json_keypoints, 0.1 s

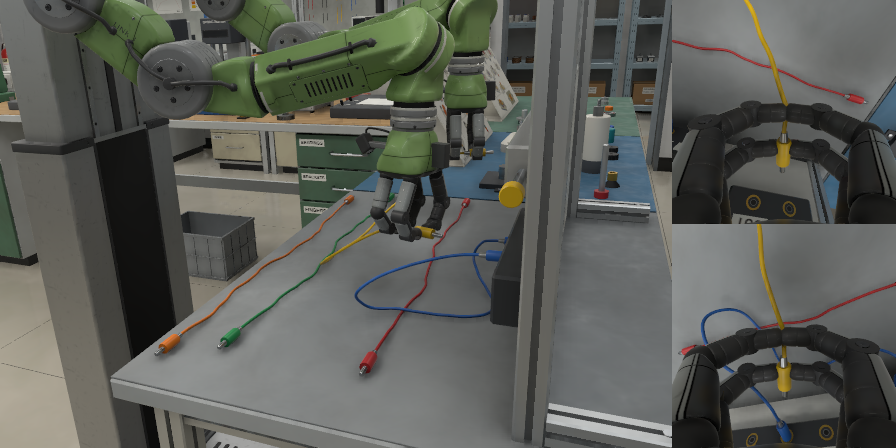R 495 -92 90, -2 -7 -100, 29 95 -7, 0, tips 18 -6 129, 18 4 129, -18 11 129, -18 -12 128. L 508 202 129, 0 1 -100, -30 96 1, 0, tips 18 6 129, 18 -4 129, -18 -11 128, -18 11 128. Base. Camera 719 -853 395, -38 86 -33, 92 39 -5
{"right": {"points": [496.9, -83.5, 210.0, 491.7, -101.5, 91.1, 497.5, -82.4, 89.6], "thumb": [18.0, -6.3, 128.6], "index": [18.4, 3.9, 128.9], "middle": [-18.4, 11.0, 128.6], "ring": [-18.4, -11.7, 128.4]}, "left": {"points": [507.6, 201.3, 249.0, 504.8, 211.8, 129.1, 510.8, 192.7, 129.0], "thumb": [18.4, 6.3, 128.7], "index": [18.4, -4.0, 128.5], "middle": [-18.4, -11.4, 128.2], "ring": [-18.4, 11.4, 128.1]}, "base": [0.0, 0.0, 0.000]}

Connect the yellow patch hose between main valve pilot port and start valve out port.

{"right": {"points": [526.2, -68.7, 210.7, 524.3, -87.9, 91.9, 527.0, -68.2, 90.3], "thumb": [18.2, 9.8, 116.4], "index": [18.4, -21.9, 107.6], "middle": [-18.4, -15.4, 108.7], "ring": [-18.4, 15.1, 110.2]}, "left": {"points": [536.1, 200.7, 249.5, 535.3, 210.6, 129.5, 538.1, 190.8, 129.6], "thumb": [18.4, -9.9, 115.8], "index": [18.4, 20.9, 107.0], "middle": [-18.4, 14.2, 109.2], "ring": [-18.4, -14.6, 110.0]}, "base": [0.1, 0.0, 0.000]}
